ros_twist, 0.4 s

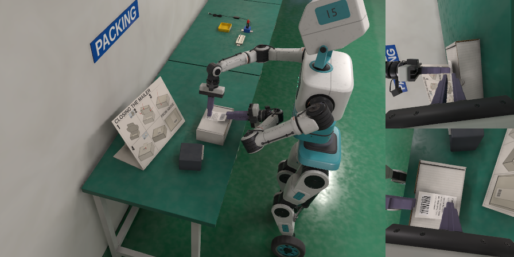R 566 -18 90, 0 21 -98, 100 -2 0, 0. L 457 -17 105, 97 -3 -24, -24 1 -97, 14. Base. Camera 242 1422 1341, 21 -70 -68, -96 -28 0

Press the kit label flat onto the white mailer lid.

right_twist: {linear: {x: -0.003, y: -0.001, z: 0.016}, angular: {x: 0.00, y: 0.00, z: 0.00}}
right_gripper: {position: 0.000}
left_twist: {linear: {x: -0.012, y: 0.154, z: 0.054}, angular: {x: 0.00, y: 0.00, z: 0.00}}
left_gripper: {position: 0.014}
cmd_vel: {linear: {x: 0.000, y: 0.000}, angular: {z: 0.000}}
